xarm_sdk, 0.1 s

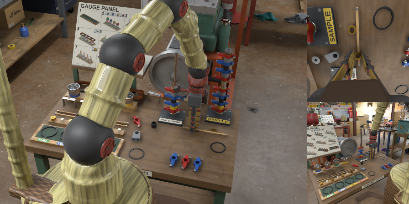R 644 -110 809, 0 0 -100, -99 -15 0, 26. Camera -550 -412 1806, 75 31 -59, 39 -92 2
arm.set_servo_cartesian([644.5, -109.6, 809.2, 179.9, -0.1, -81.4])
arm.set_gripper_position(167)

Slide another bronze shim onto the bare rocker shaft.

arm.set_servo_cartesian([645.7, -109.7, 846.4, 180.1, -0.1, -81.4])
arm.set_gripper_position(112)
